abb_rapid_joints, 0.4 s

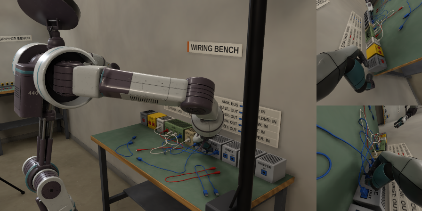R joints 92 49 -120 89 -15 4 40, 768 -217 53, 67 0 -74, 0 100 1, 0, tips 23 44 153, 24 74 155, 9 56 79. L joints 109 64 -124 66 -30 47 71, 760 582 205, 37 10 -92, -28 96 -1, 15, tips 24 -34 133, 26 -83 135, 9 -54 93. Torso joints 557. Base. Camera -371 -1276 739, 58 77 -27, 80 -60 -2
T_ROB_R: MoveAbsJ [92.3,48.6,-120.0,88.6,-14.5,4.3,40.3], vmax, fine, tool0;
T_ROB_R: g_MoveTo 0.2;
T_ROB_R: Set_thumb [23.0,44.0,152.7];
T_ROB_R: Set_index [24.4,73.6,154.8];
T_ROB_R: Set_middle [9.1,55.7,78.6];
T_ROB_L: MoveAbsJ [109.0,63.8,-124.2,66.0,-30.3,46.9,71.2], vmax, fine, tool0;
T_ROB_L: g_MoveTo 14.6;
T_ROB_L: Set_thumb [24.4,-33.6,133.3];
T_ROB_L: Set_index [25.5,-83.1,135.5];
T_ROB_L: Set_middle [8.7,-54.2,92.7];
Set_torso [557.4];
Set_base [0.0,0.0,0.0];

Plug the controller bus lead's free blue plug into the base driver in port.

T_ROB_R: MoveAbsJ [92.1,48.9,-119.8,89.1,-14.6,3.9,40.2], vmax, fine, tool0;
T_ROB_R: g_MoveTo 0.0;
T_ROB_R: Set_thumb [24.1,62.0,147.7];
T_ROB_R: Set_index [27.2,55.6,148.8];
T_ROB_R: Set_middle [9.1,56.7,77.6];
T_ROB_L: g_MoveTo 14.2;
T_ROB_L: Set_thumb [24.9,-33.8,133.3];
T_ROB_L: Set_index [25.4,-83.6,135.0];
T_ROB_L: Set_middle [8.7,-54.1,92.8];
Set_base [0.1,0.0,0.0];
